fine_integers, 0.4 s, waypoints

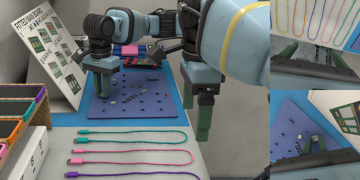R 608 -148 27, 0 0 -100, 82 -58 0, 21. L 405 226 142, 0 0 -100, 0 -100 0, 110. Base. Camera 537 722 426, -3 -91 -41, -100 4 0
60802,-14796,2739,27858,14464,-73,2109,40453,22580,14158,31406,-3,-1,11000,0,0,0

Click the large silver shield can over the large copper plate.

57482,-20658,5259,27269,15488,-185,1848,40448,22580,14155,31405,-3,-2,11000,18,0,0
